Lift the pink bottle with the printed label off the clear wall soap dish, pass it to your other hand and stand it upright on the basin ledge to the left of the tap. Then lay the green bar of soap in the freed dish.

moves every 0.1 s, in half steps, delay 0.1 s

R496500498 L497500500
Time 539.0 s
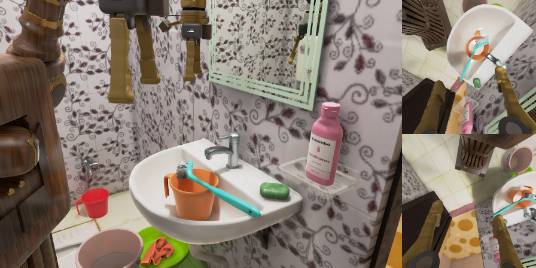C521 R477524349500600500514500599100e441481283 L494536446498600500514500599100e433464400

R500500503500498497500 L500500500499500498500
R508502507501498494500 L506502498496502495492
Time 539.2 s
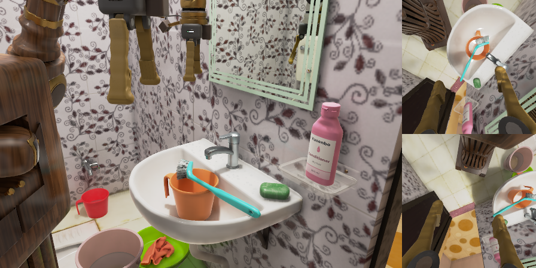C521 R477524349500600500514500599100e441481283 L494536446498600500514500599100e433464400

R519508516503494488500 L518508494494506489500
R532512523506492478494 L532512489491508482500
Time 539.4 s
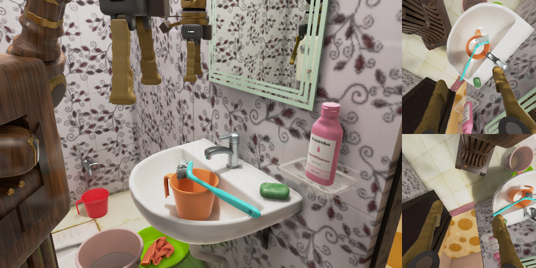C521 R478524350501600500513500599100e441481283 L495536445499600499515501599092e433464400

R547520530507488470500 L547516483485512473500
R559524536509484461500 L557520480483514467493
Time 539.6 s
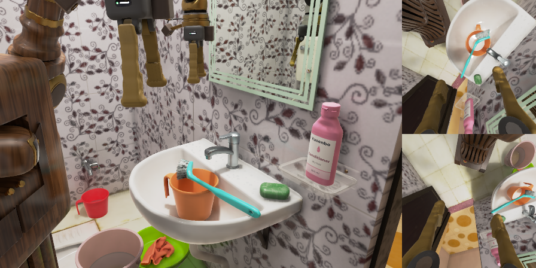C521 R482525352509600503510497599094e442482284 L499538444506600495518504598092e433463403

R566526543511482457500 L565522477480516463500
R570526545511480454500 L568524477480518463500
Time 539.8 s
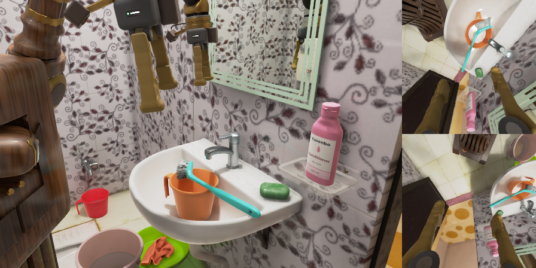C521 R487528355520598506504493600094e443482284 L504540442515598489523507597085e432462407

R570524545511482454500 L569524476479518461500e533510565
R570524545511482454494 L568524475479518461492
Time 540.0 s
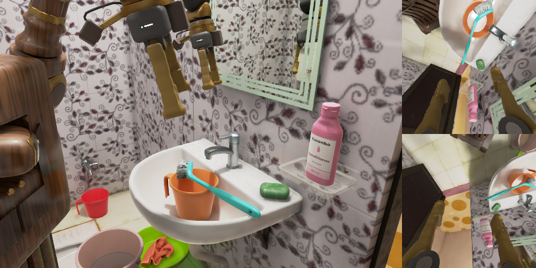C521 R492529358529595509500491600094e443483285 L508541441522596484527509596085e432462409

R572524547511482454500 L568524475479518461500
R572526547511480454500 L568524475479518461500
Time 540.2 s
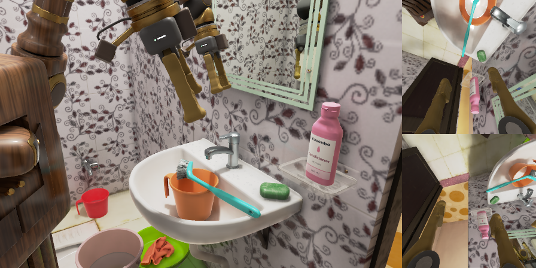C521 R500532362543589514492488599088e444484285 L516544438533591476535512593077e433461418

R572526547511480454500 L569524476480518460500
R569524546513480453500 L569522476480516460493
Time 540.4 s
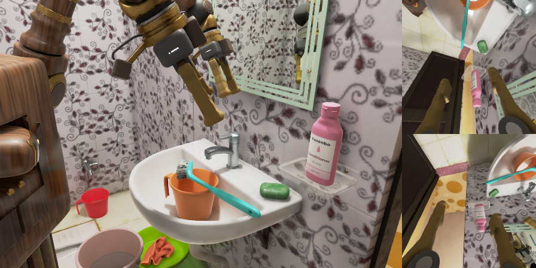C521 R504534365550585518487487598088e445485286 L520546436539587470540513591077e434462421

R569524546513482453500 L569522476480516460500
R569524546513482453493 L567522476479516461500e556558603
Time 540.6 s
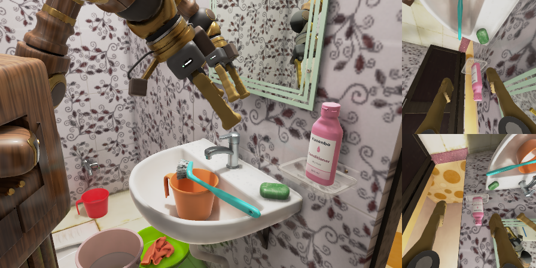C521 R510536369559577523480486597088e447487286 L526548434546581464545514588070e435463430

R569524546511482454500 L568522477479518461500e560570602
R569526546511480454500 L566522479479518461492
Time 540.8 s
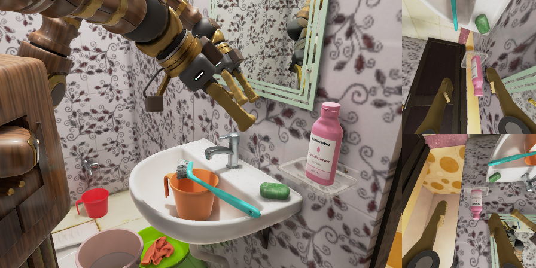C521 R518538373569566530472486595081e449490288 L533550432554571455552514584070e437468443

R566524546511480454500 L568522477479518461500
R566524546511480454500 L565522477479518461500
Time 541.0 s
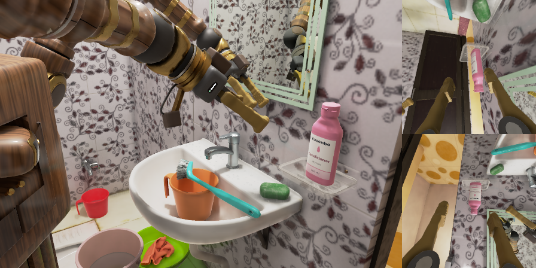C521 R524540377575556536465487593081e452494289 L539552430558563448558513580062e440474451

R566524546511480454500 L565522477479516461500
R566524546511480454494 L565520480479516461493
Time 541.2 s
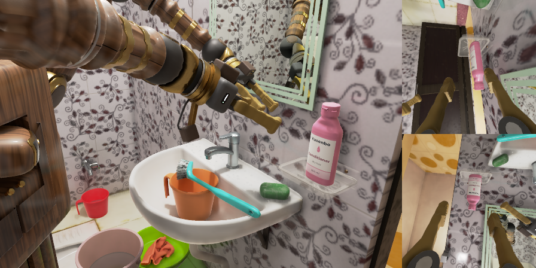C521 R529542381579545541459489591081e455499290 L544554427561553441563511576062e444481459

R566526546511482454500 L565520480479516461500
R565524544513482453500 L564520483478516459500e582624524
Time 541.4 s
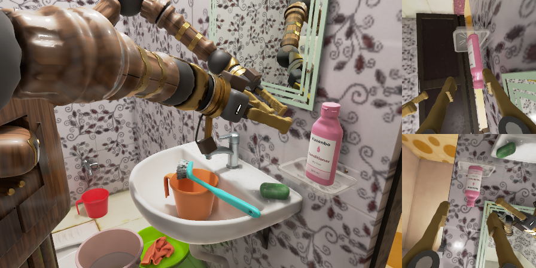C521 R533544383581537545454492588075e457503291 L548555426563546437567510574055e445485463

R561524542512482456500 L560520483479516461500e584622506
R557522537510484460500 L554518485481514464500
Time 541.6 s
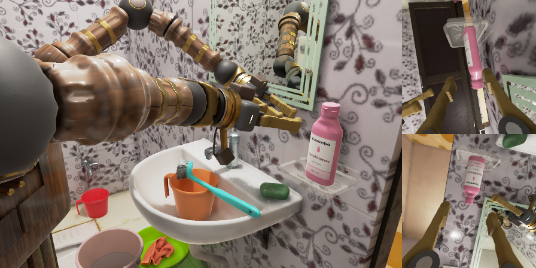C521 R540546388583522552448496585075e461516293 L555557424564532430572506569055e452498468

R546518528508488467500 L541514488486512471500
R531512522507490475500 L528510491489508478500
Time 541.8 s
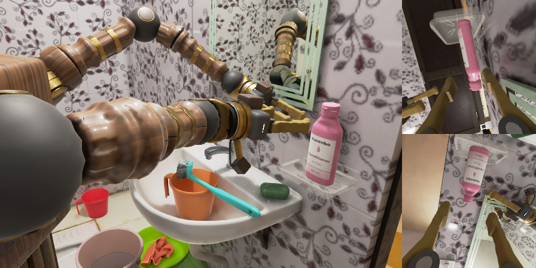C521 R545548391582513556444499583075e463524295 L560559422564523427575502566055e456505468

R518508511 L514506495
L505502496497502492500
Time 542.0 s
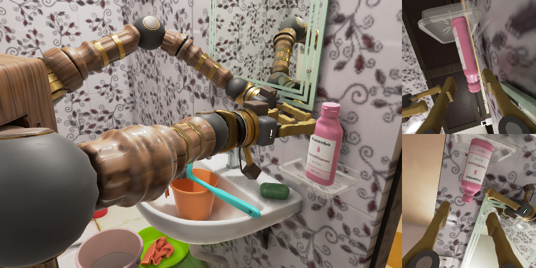C521 R547549392582509557442501582075e464527295 L561559422564519425576501565055e457508468

R500500500502500496500
R496496501
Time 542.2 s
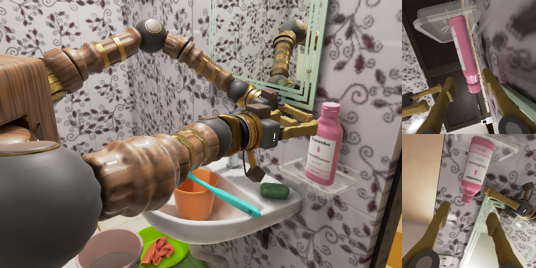C521 R548549392581507558442501581075e464530296 L562560422563517425577500564055e459510468

hold
hold
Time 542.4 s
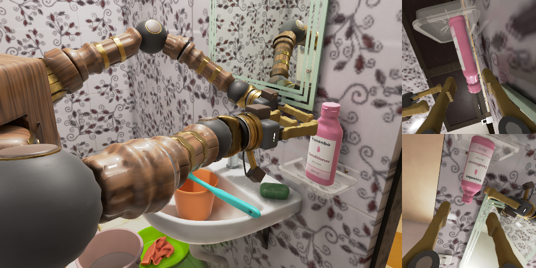C521 R548549392581506558442501581075e464531296 L562560422563517425577500564055e459510468

hold
hold
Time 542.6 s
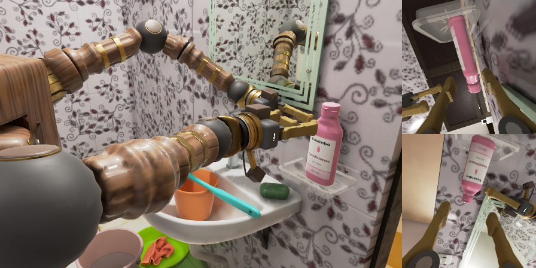C521 R547549392581506558442501582075e464531296 L562560422563517425577500564055e459510468

R494496499 L494496502
R493496500 L491496502
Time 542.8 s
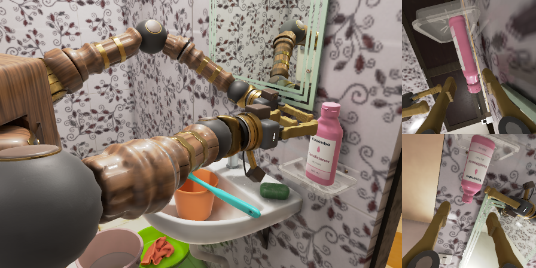C521 R547549392581506558442501582075e464531296 L562560422563517425577500564055e459510468

hold
L494496502
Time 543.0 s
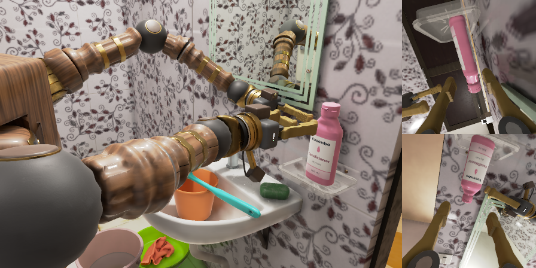C521 R547549392581506558442501582075e464531296 L562560422563517425577500564055e458510468

R496496501
hold
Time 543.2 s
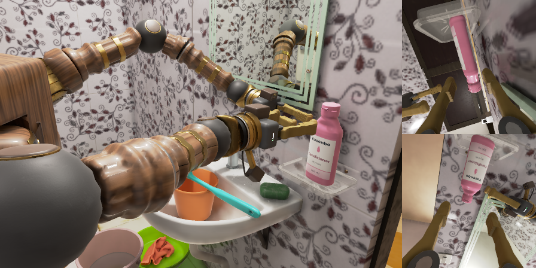C521 R547549392581506558442501582075e464531296 L562560422563517425577500564055e458510468

hold
L498498497
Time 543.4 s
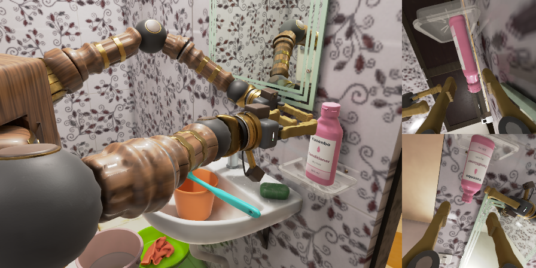C521 R547549393581506558442501582075e464531296 L562560422563517425577500564055e458510468

L503500490
L512502479
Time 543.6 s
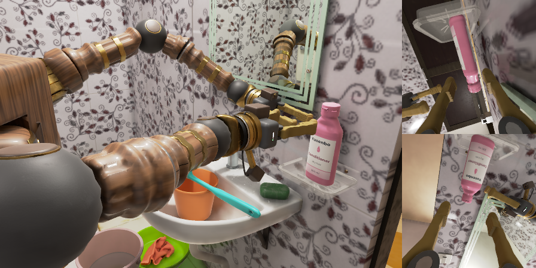C521 R547549393581506558442501582075e464531296 L562560421563517425577500564055e459510467

L522504469
L529506461
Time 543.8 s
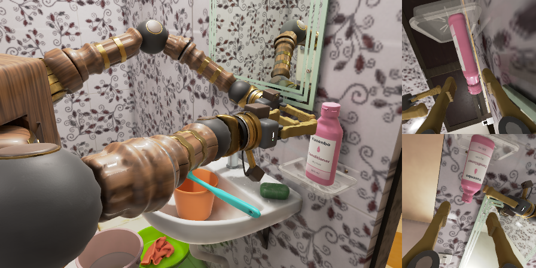C521 R547549393581506558442501582075e464531296 L564560419563517425577500564055e460511466

L534508455
L534508452
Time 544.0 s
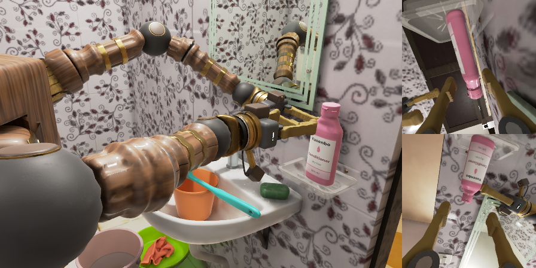C521 R547549393581506558442501582075e464531296 L566561416563517424577500564055e462511464

L534510452
L531508457
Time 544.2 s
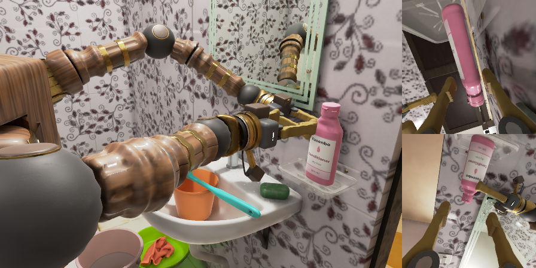C521 R547549393581506558442501582075e464531296 L570562411563517424577500564055e466513459

L524508462
L516504471
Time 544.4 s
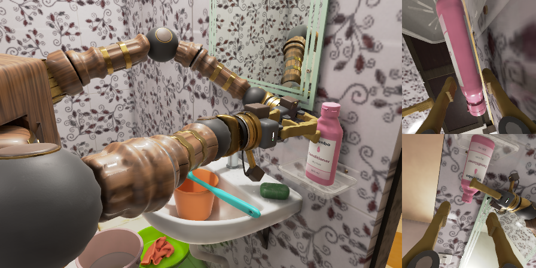C521 R547549393581506558442501582075e464531296 L573563408563517424577500564055e468515456

L506502478502498496500
L497498485504498492500
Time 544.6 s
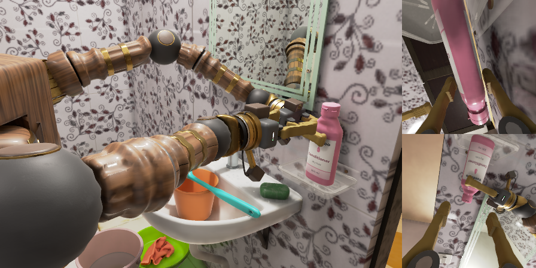C521 R547549393581506558442501582075e464531296 L574563406563517424577499564055e470516454

L486498488508498487500
L479498488511500484500
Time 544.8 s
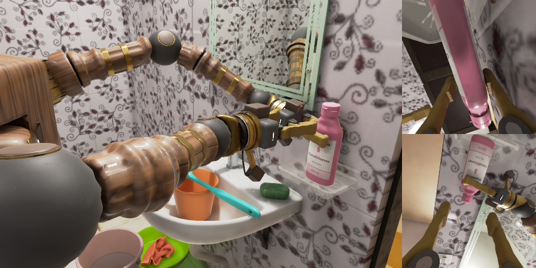C521 R547549393581506558442501582075e464531296 L574563405564517425577497564055e470516454

L476496488513500481500
L473496487515500479500
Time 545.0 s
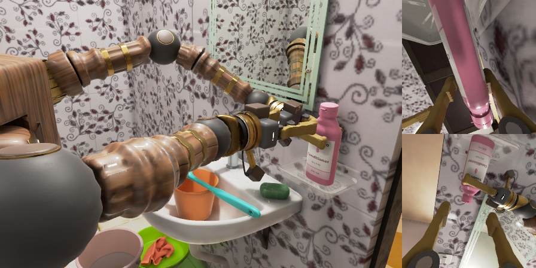C521 R547549393581506558442501582075e464531296 L573563404565516425576492564055e469516456

L473498487516500478500
L473500487515500479500
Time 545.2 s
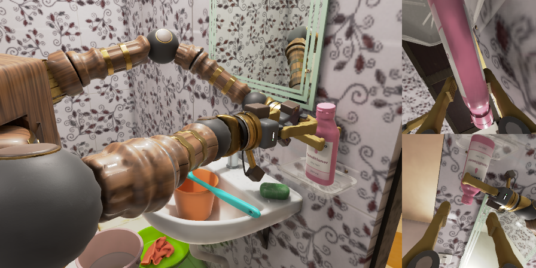C521 R547549393581506558442501582075e464531296 L571563402566515426575483563055e467515459

L476500488511500482500e512518489
L481500491509500486500e514514482
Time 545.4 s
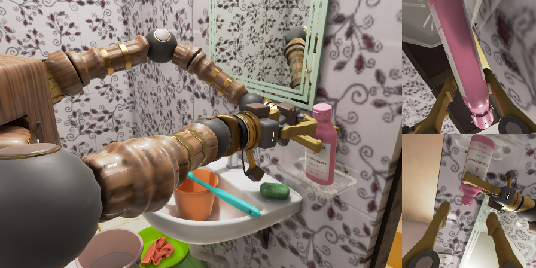C521 R547549393581506558442501582075e464531296 L570563401566514426574478563055e467515459

L484500495506500491500
L489498498504500495500
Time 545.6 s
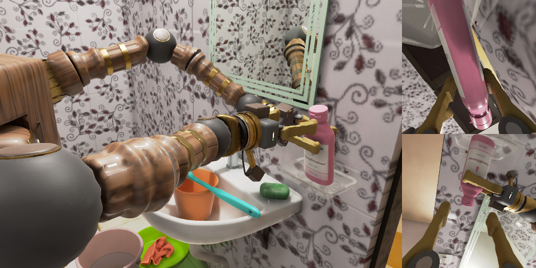C521 R547549393581506558442501582075e464531296 L569563401567513427574473562055e466516461

hold
hold
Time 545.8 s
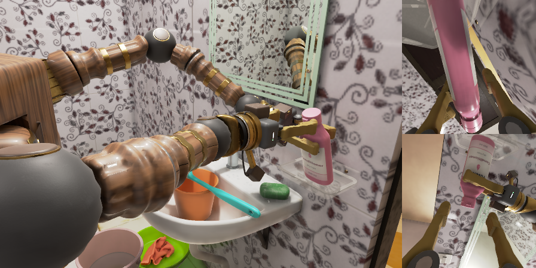C521 R547549393581506558442501582075e464531296 L568563400567513427573471562055e466515461

hold
R501498504500500500486
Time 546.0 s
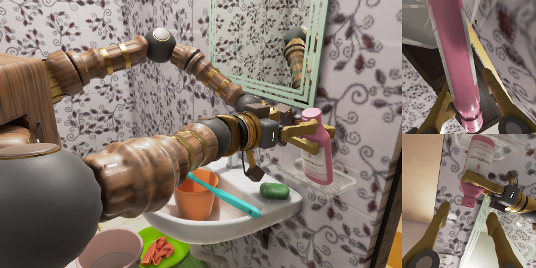C521 R547549393581506558442501582075e464531296 L568563400567513427573471562055e466515461

R507498510500502500500
R520500517501506502500
